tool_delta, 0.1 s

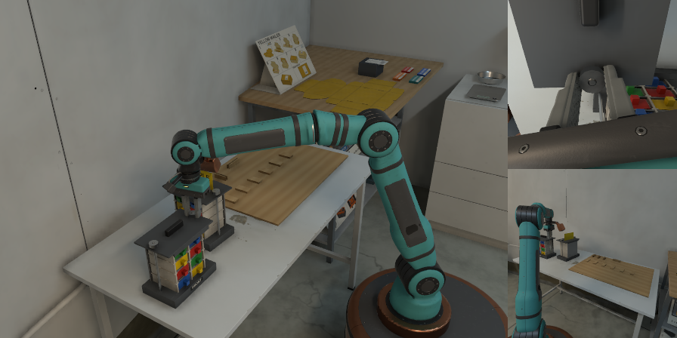R -208 835 1245, 0 100 0, -93 0 36, 26. Base. Camera 1045, -1 48 88, 100 2 0

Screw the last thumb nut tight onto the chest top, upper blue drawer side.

R500500501500500501510 B500500500
